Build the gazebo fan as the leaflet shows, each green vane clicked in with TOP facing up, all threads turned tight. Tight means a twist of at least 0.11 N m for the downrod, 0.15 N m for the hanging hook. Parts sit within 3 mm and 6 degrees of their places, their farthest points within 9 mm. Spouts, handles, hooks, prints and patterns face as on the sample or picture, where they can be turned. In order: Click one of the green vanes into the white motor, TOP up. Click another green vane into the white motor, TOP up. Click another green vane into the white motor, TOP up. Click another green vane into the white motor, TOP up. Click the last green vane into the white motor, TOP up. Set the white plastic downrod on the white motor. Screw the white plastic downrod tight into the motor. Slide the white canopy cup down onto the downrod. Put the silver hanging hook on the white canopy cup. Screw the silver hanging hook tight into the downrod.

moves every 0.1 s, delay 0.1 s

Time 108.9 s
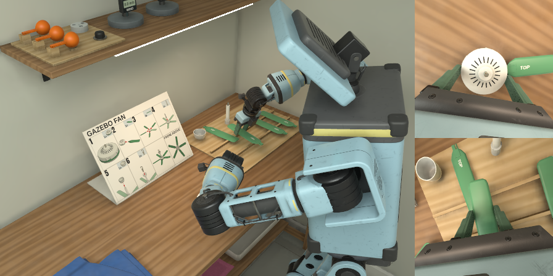C535 R533758636474593526579505561044e619682639 L505767536471594518553500585097e506700452

R466504459498510503500 L500500499501519499500
R465503460498510503500 L500499499500519500500
R465503461499511503500 L499498499500519500500
R465502460499511503500 L500499499500520500500
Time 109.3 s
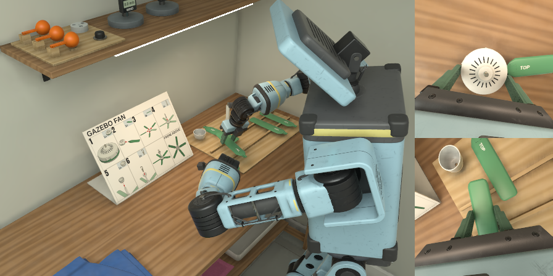C535 R519760618474592528587510548044e602694633 L505767535478594526575500566097e504697447

R466502459499510503500e458521479 L499499499500519500500
R466503460499510503500e458518477 L499499499501519500500
R466503460499511503500 L499499499501519500500
R466503460498511503500 L499500498500519500500
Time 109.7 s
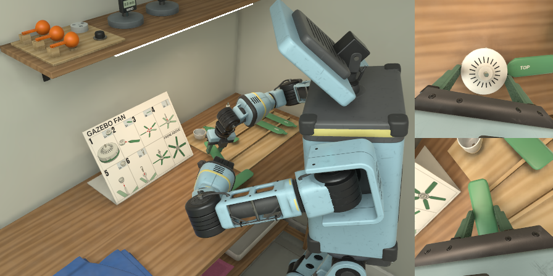C535 R504761601475592530593515533044e584703623 L505767535486594531591500541097e502694444

R468504462499510503500 L499499499500517500500e496490498
R475511469499507502500 L500500500500513500500
R483517477499505502500 L500501500500508500500
R493516483 L500500500500504500500
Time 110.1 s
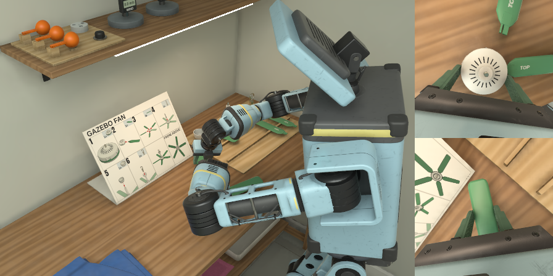C535 R493765587476592531596518521044e572709610 L504767535493594533597500522097e501691444

R500511486 L500499500
R502505492500500500500
hold
hold
